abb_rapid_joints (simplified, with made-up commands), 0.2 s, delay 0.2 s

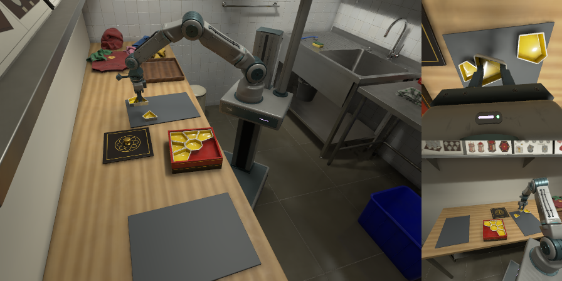R joints 54 52 -14 79 13 51 -28, 341 -544 92, -1 0 -100, -69 -72 1, 37. Torso joints 603. Base. Camera 1237 287 802, -71 -30 -64, -44 90 6
MoveAbsJ [54.0,52.2,-13.9,78.5,13.5,51.2,-27.6], v10, fine, tool0;
g_MoveTo 37.0;
Set_torso [602.9];
Set_base [0.0,0.0,0.0];

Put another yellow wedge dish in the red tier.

MoveAbsJ [41.6,41.6,-15.9,95.0,14.1,45.5,-18.2], v400, fine, tool0;
g_MoveTo 41.8;
